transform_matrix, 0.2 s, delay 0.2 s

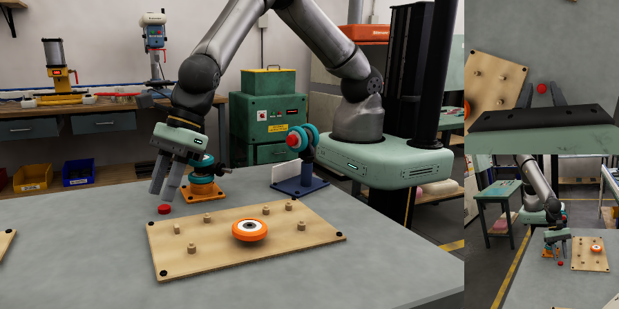R 670 238 42, 40 17 -90, 39 -92 0, 35. Camera 738 820 285, -32 -90 -29, -94 34 -2
matrix: 0.828 0.388 0.405 0.670 0.348 -0.922 0.170 0.238 0.439 0.000 -0.898 0.042; gripper: 0.035

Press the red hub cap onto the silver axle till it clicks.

matrix: 0.828 0.388 0.405 0.670 0.348 -0.922 0.171 0.239 0.439 0.000 -0.898 0.048
